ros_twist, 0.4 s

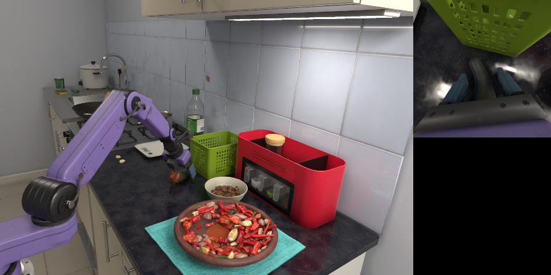R 676 -195 925, 49 -16 -86, -30 -95 0, 67. Camera -341 -489 1442, 92 19 -33, 22 -98 4

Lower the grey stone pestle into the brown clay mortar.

twist: {linear: {x: 0.001, y: 0.000, z: 0.000}, angular: {x: 0.00, y: 0.00, z: 0.00}}
gripper: {position: 0.029}
